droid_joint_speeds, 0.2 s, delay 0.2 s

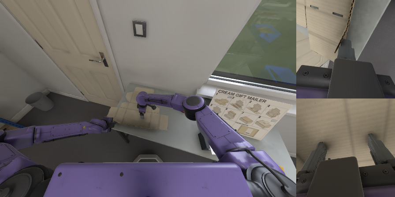R joints 72 -2 67 55 -72 -73 2, 504 37 15, 0 0 -100, 98 -18 0, 94. L joints 75 72 56 123 -145 -46 -2, 398 260 43, 44 -14 -89, -88 14 -46, 0. Torso joints 842. Base. Head 0 55. Camera 116 -1 768, 58 0 -82, 0 -100 0

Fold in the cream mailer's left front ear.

[0.00, 0.00, 0.00, -0.01, 0.00, 0.00, -0.01, 0.00, -0.11, -0.29, 0.23, -0.10, 0.18, -0.21, 0.11, 1.00, 0.002, 0.000, 0.000, 0.00, 0.00, 0.00]
